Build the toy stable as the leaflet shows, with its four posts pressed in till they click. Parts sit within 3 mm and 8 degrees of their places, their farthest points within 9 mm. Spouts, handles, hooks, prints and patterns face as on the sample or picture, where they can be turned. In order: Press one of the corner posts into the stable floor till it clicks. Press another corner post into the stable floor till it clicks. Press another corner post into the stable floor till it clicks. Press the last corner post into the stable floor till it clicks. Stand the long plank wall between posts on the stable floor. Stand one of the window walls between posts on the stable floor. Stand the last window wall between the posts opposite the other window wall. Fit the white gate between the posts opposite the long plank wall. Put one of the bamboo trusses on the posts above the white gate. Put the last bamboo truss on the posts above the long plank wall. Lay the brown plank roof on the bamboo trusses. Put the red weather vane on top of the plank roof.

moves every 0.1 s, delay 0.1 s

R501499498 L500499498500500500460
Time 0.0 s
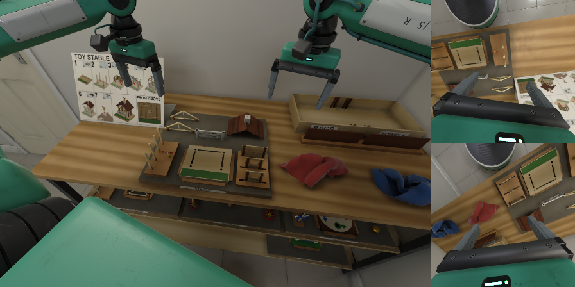C546 R554563354500600500410500544110e616520285 L452565373500600500410500544110e374528324

R509499497 L500509499500499500460
R522499495 L500524501500497500460
R536499494 L500539503500494500460
R545499493 L500548503500492500471
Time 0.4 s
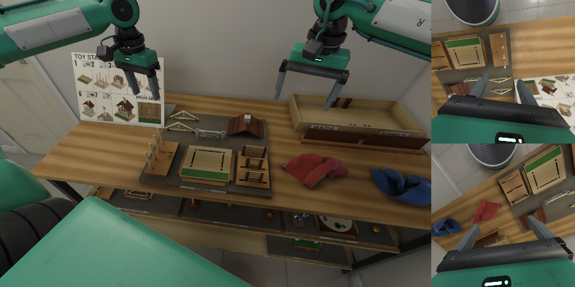C546 R563563353500600500410500544110e621521282 L452575374500600500408500540043e373532325

R549499492501500500500 L500553503500491500500e499522505
R549499492 L499554504501491500500e498522504
R543499492 L498554504501491500500e501518505
R534499493 L498553504500491500500e502517506
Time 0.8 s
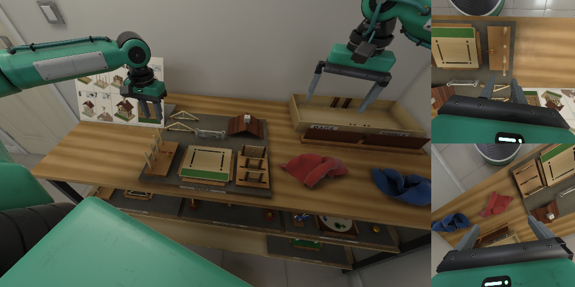C546 R581563350500600501410500545110e630523274 L452596376500600500404500529036e372539326

R522500495 L499552503500492500500e505513508
L499553502501492500500
R502499499 L500544501501494500500
L499533500500496500500
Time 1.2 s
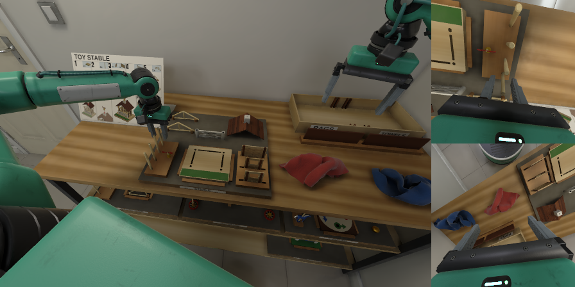C546 R589563349500600500410500544110e635524269 L451620378500600500401500517036e373545328

L500518499
L501506499
L501500499
hold
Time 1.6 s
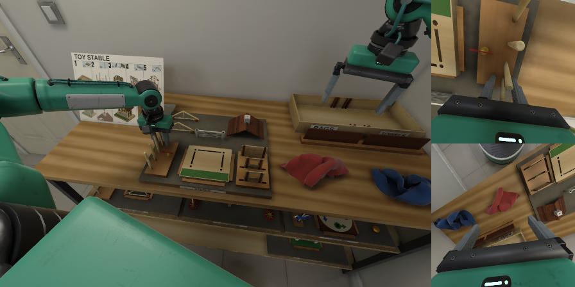C546 R589563349500600500410500544110e634524270 L451627378500600500401500514036e375547330

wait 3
L501498498
R501499497 L501497497
hold
hold
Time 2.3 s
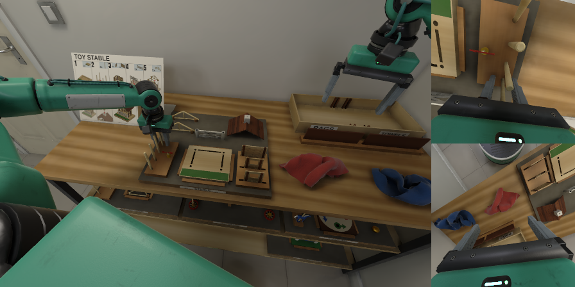C546 R589563349500600500410500544110e635524269 L451627378500600500401500514036e375547330

R500499498
hold
L500498499500500500464
hold
L501499499501500500500
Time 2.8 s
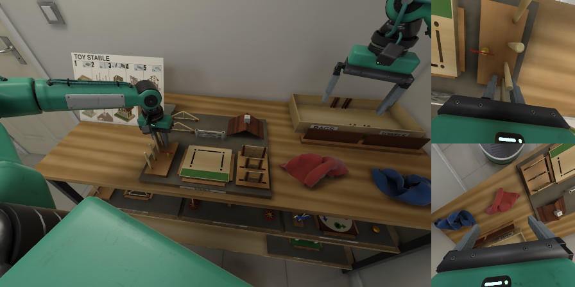C546 R589563349500600500410500544110e635524269 L451627378500600500401500514017e375546330

hold
hold
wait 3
L501487498
L505477498
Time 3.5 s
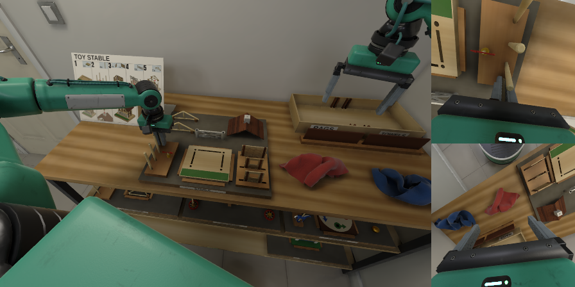C546 R589563349500600500410500544110e635524269 L451627378500600500401500514007e375547330

L523479495
L542487491
L552493489
L554495489
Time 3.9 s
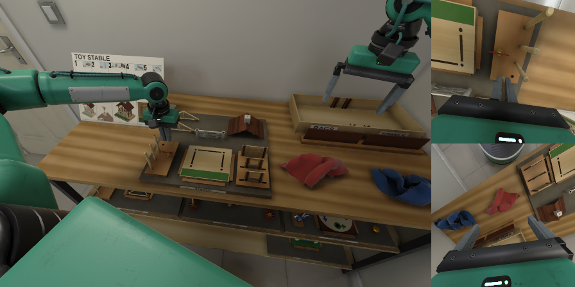C546 R589563349500600500410500544110e635524269 L461619376500600500401500514007e380544334

L554496489
L553496489e543488528
L553496489e546488526
L554496489e547492524
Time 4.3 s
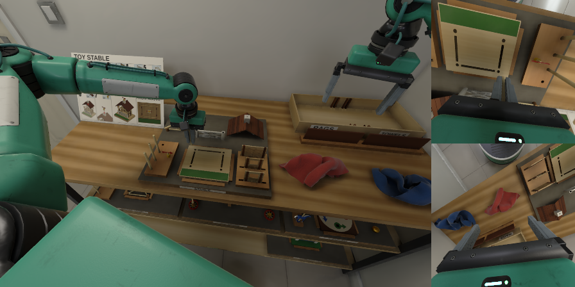C546 R589563349500600500410500544110e635524269 L484618371500600500401499514007e397539347

L553497489e549496522
L549499490e547496518
L534506493
L518512496
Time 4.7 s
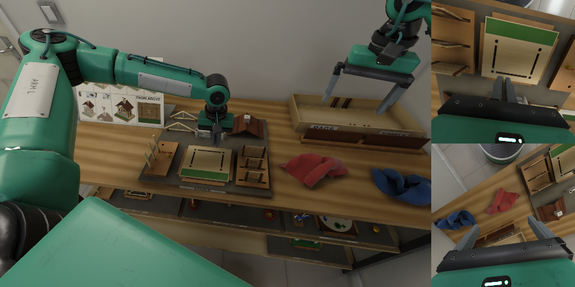C546 R589563349500600500410500544110e634524269 L506617367499600500401499514007e417536356

L506511498
L501505499
hold
L500500499
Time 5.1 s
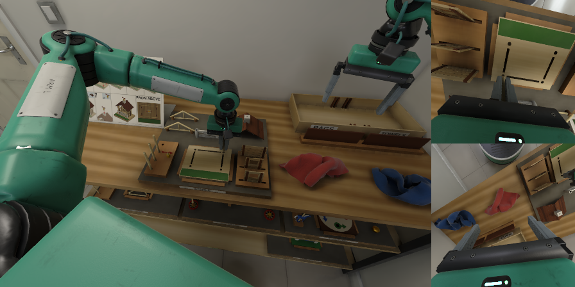C546 R589563349500600500410500544110e634524269 L511621366500600500401500514007e423538358

L499500499
L499500499
hold
hold
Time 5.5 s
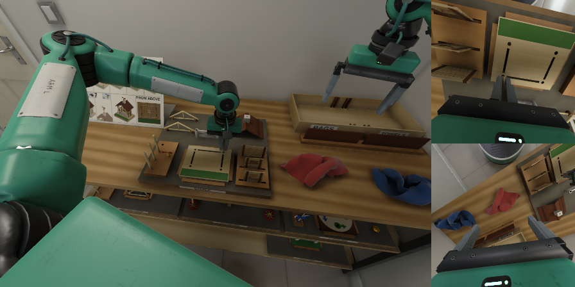C546 R589563349500600500410500544110e634524269 L511622366500600500401500514007e422538358

hold
hold
hold
L500500499
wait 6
L499499498
L500500498
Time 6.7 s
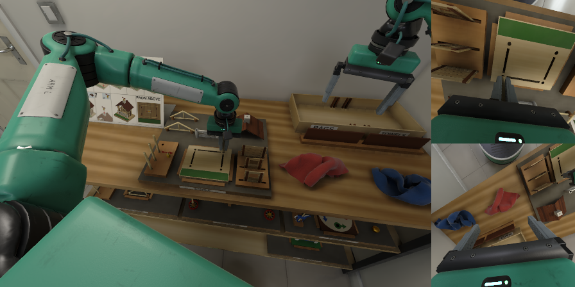C546 R589563349500600500410500544110e634524269 L511622366500600500401500514007e422538358

L500501498
L500502499
L500504499
L500507499
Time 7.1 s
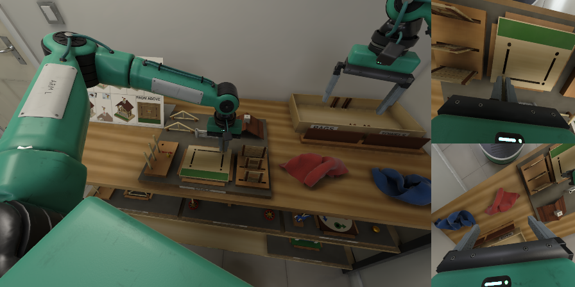C546 R589563349500600500410500544110e634524269 L511623366500600500401500514007e422539358

L499509499
L499510499
L500510499
L500512498
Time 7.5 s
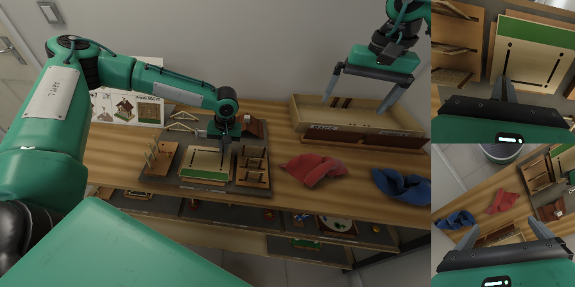C546 R589563349500600500410500544110e634524269 L511626366500600501401500514007e423540359

hold
hold
L499505498
L499500498e501498500
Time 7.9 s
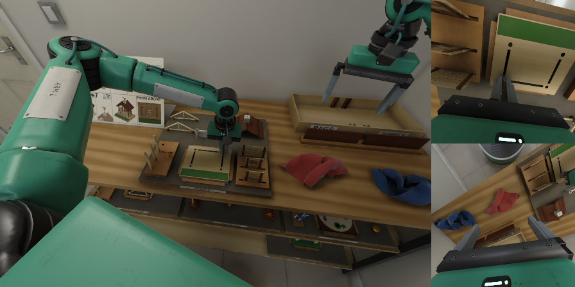C546 R589563349500600500410500544110e634524270 L511627366500600501401500514007e423541359

L499499498
hold
hold
hold
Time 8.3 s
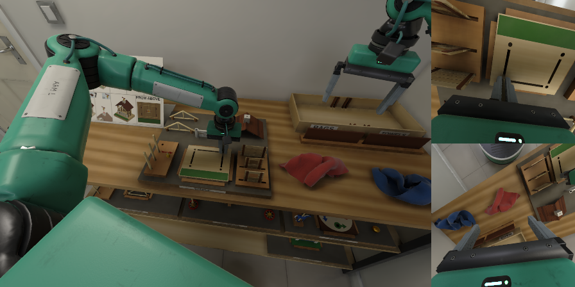C546 R589562349500600500410500544110e634524269 L511626366500600500401500514007e423540358

L500499498500500500519
hold
hold
hold
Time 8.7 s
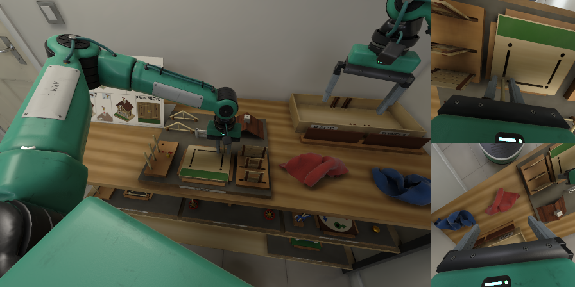C546 R589562349500600500410500544110e634524269 L511626366500600500401500514026e423540358

L500496500
L500484500
L500470499
L500458499
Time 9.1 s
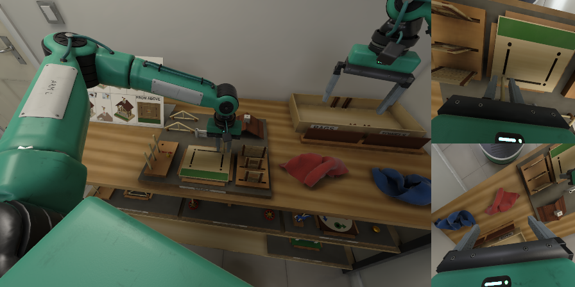C546 R589563349500600500410500544110e634524269 L511622366500600500401500514026e422539358

L500450499e496479495
L497447499e493476493
L490451499e488480491
L474463500e474490488
